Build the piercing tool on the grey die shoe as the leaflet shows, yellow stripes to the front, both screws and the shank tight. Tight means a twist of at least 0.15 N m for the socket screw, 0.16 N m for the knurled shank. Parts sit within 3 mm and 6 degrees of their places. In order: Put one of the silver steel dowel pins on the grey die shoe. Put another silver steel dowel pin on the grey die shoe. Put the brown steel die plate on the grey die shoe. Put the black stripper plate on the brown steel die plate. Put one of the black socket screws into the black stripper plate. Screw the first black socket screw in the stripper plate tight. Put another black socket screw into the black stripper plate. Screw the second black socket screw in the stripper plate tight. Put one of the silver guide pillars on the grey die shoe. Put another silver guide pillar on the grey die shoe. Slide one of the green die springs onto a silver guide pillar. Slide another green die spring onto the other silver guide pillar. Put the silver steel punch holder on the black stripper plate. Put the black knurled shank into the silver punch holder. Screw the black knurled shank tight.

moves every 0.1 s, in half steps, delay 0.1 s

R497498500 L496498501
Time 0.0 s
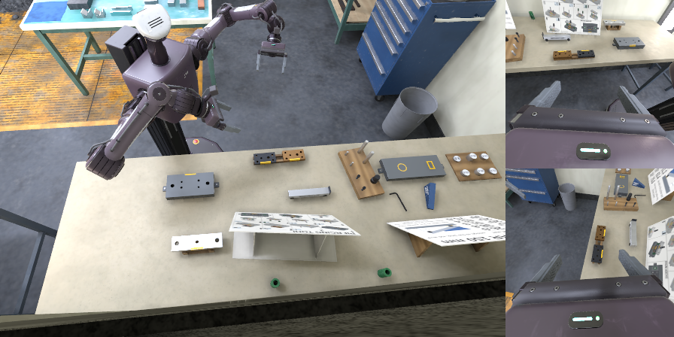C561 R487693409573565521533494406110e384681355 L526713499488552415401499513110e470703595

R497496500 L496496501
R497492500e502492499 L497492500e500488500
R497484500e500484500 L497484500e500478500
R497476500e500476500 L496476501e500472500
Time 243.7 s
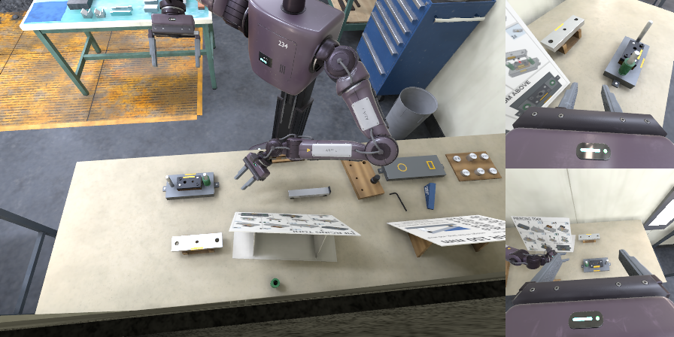C561 R448629405501565424400494493110e422617518 L496738360437565459445500584045e611665362

L599490449504484495500
L601490448504482495500
L601488448504478495500
L599486452505476494500
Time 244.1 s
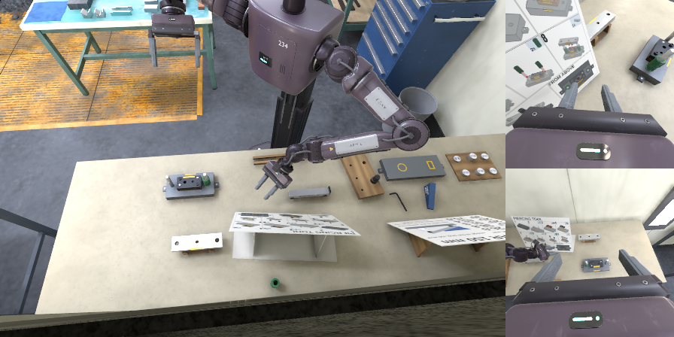C561 R448629405501565424400494493110e422617518 L518736348446569452434500575045e626651369

L589486459505476494500
L575486467505474494500
L555486477505476496500
L536488485505480496500
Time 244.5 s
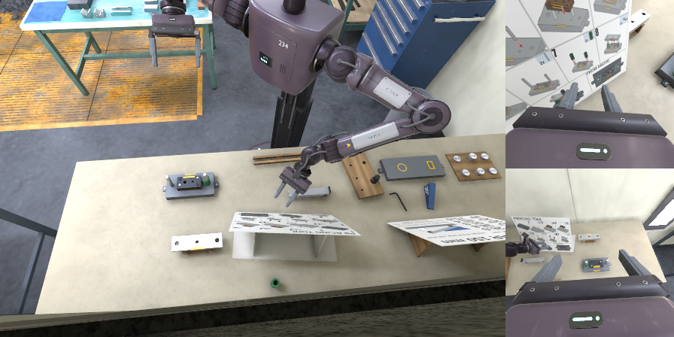C561 R448629405501565424400494493110e422617518 L536733340459573446420500560045e633642375

L518492494
hold
hold
hold
hold
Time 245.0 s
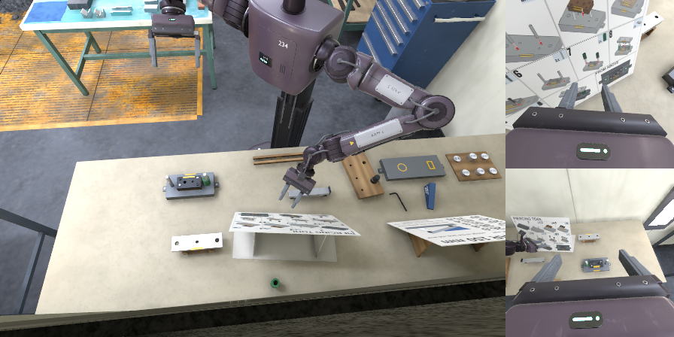C561 R448629405501566424400494493110e422617518 L537732339461574445418500558045e633641375

hold
L499500506
hold
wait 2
B500499502
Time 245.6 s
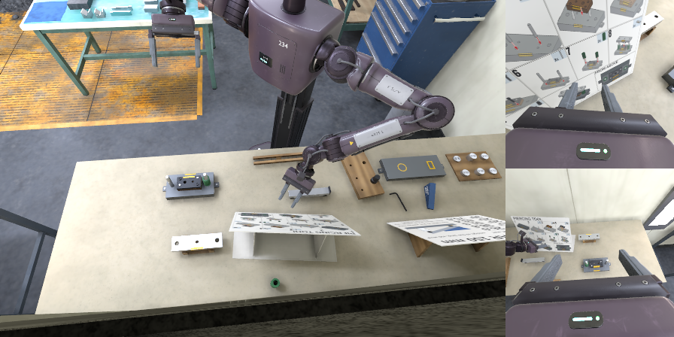C561 R448629405501565424400494493110e422617518 L537732340461574445418500558045e633641375

B502497507
B504494515
B505490524
B507487532
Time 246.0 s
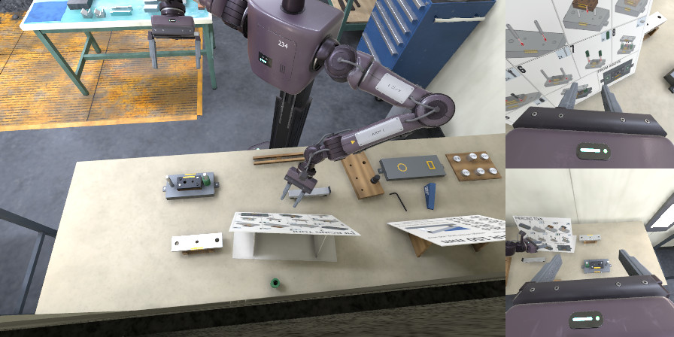C561 R448628401504566425401493489110e417617513 L540732340463574444416500554045e635641380

B509484538
B511481545
B512478552
B514476558
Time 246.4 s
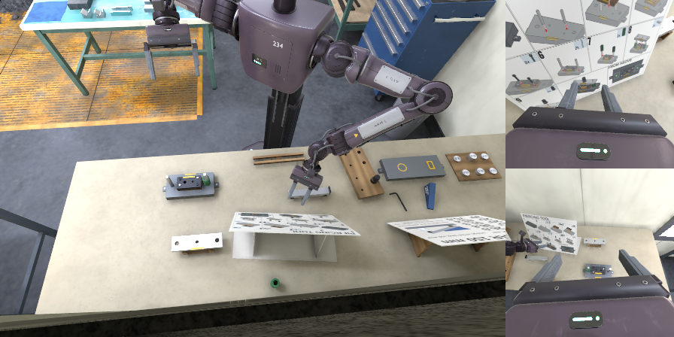C561 R450629390514566426403494475110e404617497 L549732342471574439409500542045e637641394

B515475564
B516473568
B518471572
B519469576
